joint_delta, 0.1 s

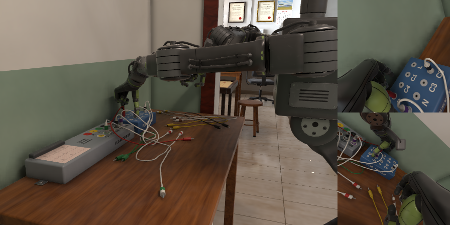R joints 107 59 -98 138 64 -83 86, 402 -193 169, 0 2 -100, 100 -9 -1, 13, tips 18 27 106, 17 67 108, 6 43 74, -10 40 66, -21 39 59. L joints 84 -3 -93 50 64 -43 35, 647 -127 78, 11 -9 -99, -85 51 -14, 70, tips 14 17 120, 15 -90 125, 6 -44 77, -10 -40 66, -21 -40 59. Torso joints 344. Base. Camera 134 888 333, 31 -92 -23, -95 -32 1

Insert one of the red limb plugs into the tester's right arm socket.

R476336482492485376785500t500500500i500500500m500500500r500500500l500500499 L522511507539494475524482t501482504i500500500m500501498r500500499l500500500 T499 B500500500
